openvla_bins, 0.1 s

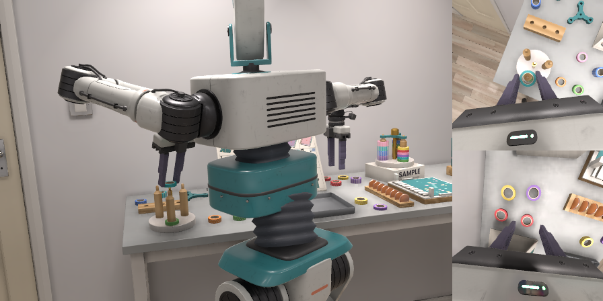R 458 60 1831, 5 98 18, 32 15 -94, 66. L -181 95 1403, -17 89 43, 75 -16 64, 45. Base. Camera 509, -5 -98 -19

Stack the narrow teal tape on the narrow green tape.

129 133 129 128 128 127 131 128 128 128 128 128 128 59 128 128 128
